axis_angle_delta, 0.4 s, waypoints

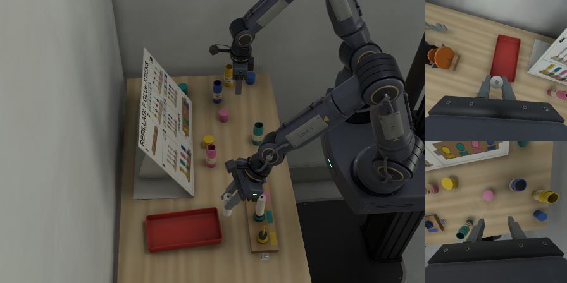R 434 -255 149, 0 0 -100, -10 -99 0, 52. L 518 239 189, 50 9 -86, 19 -98 0, 23. Base. Camera 636 1059 1430, -6 -64 -77, -100 7 1

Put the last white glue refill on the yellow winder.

right position: 1.3 -14.7 -2.5; rotation: -0.03 0.02 -1.00 7.7
left position: -10.4 2.7 -1.6; rotation: 0.03 0.07 1.00 8.3; gripper: 0.0
base: 0.0 0.0 0.0
